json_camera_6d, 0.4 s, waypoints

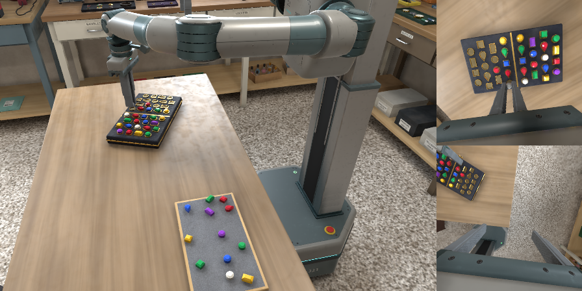R -122 -499 1275, 0 80 60, -21 -59 78, 128. L -294 -148 1139, 0 80 60, -18 59 -79, 14. Base. Camera 629, 0 -80 -60
{"right": {"position": [-0.122, -0.499, 1.275], "rotation": [-0.978, 0.127, -0.166, -0.209, -0.588, 0.781], "gripper": 0.128}, "left": {"position": [-0.294, -0.148, 1.139], "rotation": [0.984, 0.104, -0.141, -0.175, 0.590, -0.788], "gripper": 0.014}, "base": [0.000, 0.000, 0.000]}

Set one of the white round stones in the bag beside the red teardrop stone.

{"right": {"position": [-0.122, -0.499, 1.274], "rotation": [-0.978, 0.127, -0.165, -0.208, -0.589, 0.781], "gripper": 0.128}, "left": {"position": [-0.293, -0.146, 1.137], "rotation": [0.985, 0.103, -0.141, -0.175, 0.590, -0.788], "gripper": 0.000}, "base": [0.000, 0.000, 0.000]}
